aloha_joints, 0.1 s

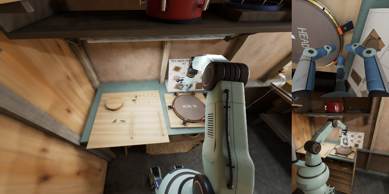R joints 16 47 64 2 62 8, 599 -172 112, -1 0 -100, 91 -42 -1, 27, tips 0 -22 146, 19 11 146, -18 11 147. Torso joints 281. Base. Head -5 50. Camera 48 204 707, 64 -6 -77, -9 -100 0
[0.276, 0.823, 1.117, 0.042, 1.083, 0.141, 0.19, 0.000, -0.022, 0.146, 0.019, 0.011, 0.146, -0.018, 0.011, 0.147, 0.281, 0.000, 0.000, 0.000, -0.088, 0.872]

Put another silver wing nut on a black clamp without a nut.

[0.279, 0.824, 1.115, 0.044, 1.084, 0.137, 0.19, 0.000, -0.021, 0.147, 0.019, 0.011, 0.147, -0.019, 0.011, 0.147, 0.281, -0.001, 0.022, 0.000, -0.086, 0.872]
